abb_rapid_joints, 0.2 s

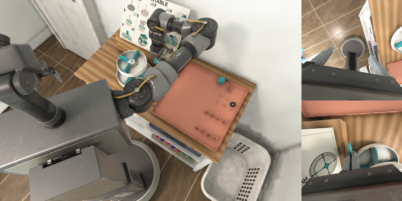R joints 99 69 -105 112 -82 0 88, 425 -473 139, 0 0 -100, -70 72 0, 3. L joints 122 18 -94 131 -74 27 -155, 371 110 312, 0 0 -100, 0 -100 0, 110. Torso joints 752. Base. Camera -242 -226 1003, 44 -11 -89, -35 -93 -6
T_ROB_R: MoveAbsJ [99.1,69.3,-105.2,111.6,-82.4,0.5,87.7], vmax, fine, tool0;
T_ROB_R: g_MoveTo 2.7;
T_ROB_L: MoveAbsJ [122.4,18.5,-94.0,131.0,-73.7,27.1,-154.6], vmax, fine, tool0;
T_ROB_L: g_MoveTo 110.0;
Set_torso [752.5];
Set_base [0.0,0.0,0.0];

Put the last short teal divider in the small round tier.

T_ROB_R: MoveAbsJ [112.5,65.9,-113.8,113.4,-83.3,7.0,94.4], vmax, fine, tool0;
T_ROB_R: g_MoveTo 0.0;
T_ROB_L: MoveAbsJ [122.1,18.6,-94.2,131.2,-73.6,26.7,-154.5], vmax, fine, tool0;
Set_torso [754.3];
Set_base [0.0,-0.1,0.0];
